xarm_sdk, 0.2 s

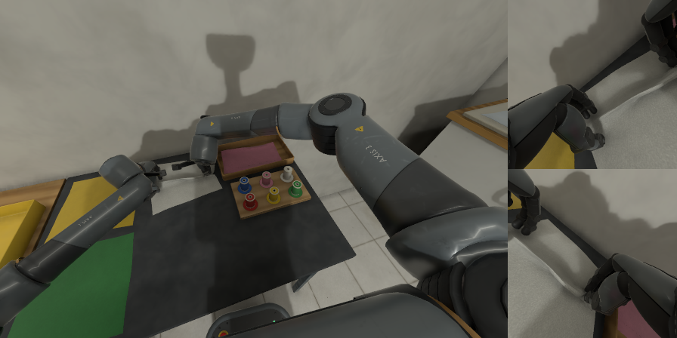R 634 68 7, 0 0 -100, 99 10 0, 0, tips 18 38 122, 24 50 123, 6 43 122, -14 43 56. L 615 251 4, 3 2 -100, -99 -10 -3, 40, tips 17 -19 124, 26 -76 125, 6 -75 124, -13 -40 67. Base. Head -12 48. Camera 127 -16 553, 65 -14 -74, -21 -98 0
right.set_servo_cartesian([634.3, 67.9, 7.1, 180.0, 0.2, 96.0])
right.set_gripper_position(0)
right.move_thumb(18.0, 38.1, 121.9)
right.move_index(23.8, 50.2, 123.2)
right.move_middle(5.6, 42.9, 122.2)
right.move_ring(-13.5, 42.6, 56.1)
left.set_servo_cartesian([614.8, 251.2, 3.7, -178.2, 0.8, -84.0])
left.set_gripper_position(358)
left.move_thumb(17.0, -18.6, 123.9)
left.move_index(26.1, -75.5, 124.7)
left.move_middle(5.6, -75.4, 124.4)
left.move_ring(-13.1, -40.2, 66.8)
base.move(0.0, 0.0, 0.0)
head.move(-11.9, 48.1)

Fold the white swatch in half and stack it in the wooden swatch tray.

right.set_servo_cartesian([634.5, 67.8, 7.1, 180.0, 0.2, 96.0])
right.move_thumb(20.6, 64.3, 109.2)
right.move_index(22.8, 37.8, 117.3)
right.move_middle(5.6, 33.1, 115.5)
right.move_ring(-13.5, 42.7, 56.0)
left.set_servo_cartesian([614.8, 251.3, 0.1, -178.3, 0.8, -84.0])
left.set_gripper_position(361)
left.move_thumb(17.2, -18.2, 123.7)
left.move_index(25.7, -75.5, 124.7)
left.move_middle(5.6, -75.5, 124.3)
left.move_ring(-13.3, -40.5, 66.3)
base.move(-0.1, 0.0, 0.0)
head.move(-11.8, 48.1)
